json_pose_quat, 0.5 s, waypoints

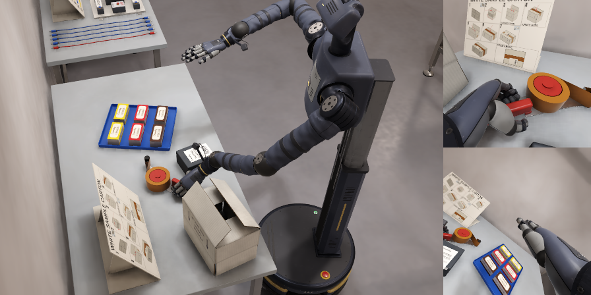R 539 -274 395, 37 17 -91, 83 38 41, 30, tips 56 104 74, 27 144 97, 5 154 102, -18 145 97, -40 123 85. L 639 82 26, 53 -31 -79, -52 -85 -1, 47, tips 15 -16 125, 21 -78 125, 4 -78 125, -11 -80 121, -28 -79 109. Base. Camera 468 1446 1648, -1 -70 -71, -100 -1 2
{"right": {"position": [0.539, -0.274, 0.395], "rotation": [0.114, 0.530, 0.822, 0.175], "gripper": 0.030, "thumb": [0.056, 0.104, 0.074], "index": [0.027, 0.144, 0.097], "middle": [0.005, 0.154, 0.102], "ring": [-0.018, 0.145, 0.097], "little": [-0.040, 0.123, 0.085]}, "left": {"position": [0.639, 0.082, 0.026], "rotation": [0.082, 0.910, -0.259, 0.314], "gripper": 0.047, "thumb": [0.015, -0.016, 0.125], "index": [0.021, -0.078, 0.125], "middle": [0.004, -0.078, 0.125], "ring": [-0.011, -0.080, 0.121], "little": [-0.028, -0.079, 0.109]}, "base": [0.000, 0.000, 0.000]}

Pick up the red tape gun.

{"right": {"position": [0.541, -0.274, 0.394], "rotation": [0.114, 0.530, 0.822, 0.174], "thumb": [0.055, 0.104, 0.074], "index": [0.027, 0.143, 0.097], "little": [-0.040, 0.122, 0.086]}, "left": {"position": [0.638, 0.081, 0.022], "rotation": [0.090, 0.909, -0.258, 0.313], "gripper": 0.032, "thumb": [0.015, -0.023, 0.125], "index": [0.021, -0.069, 0.125], "middle": [0.004, -0.069, 0.125], "ring": [-0.012, -0.076, 0.121], "little": [-0.028, -0.069, 0.109]}, "base": [0.000, 0.000, -0.001]}
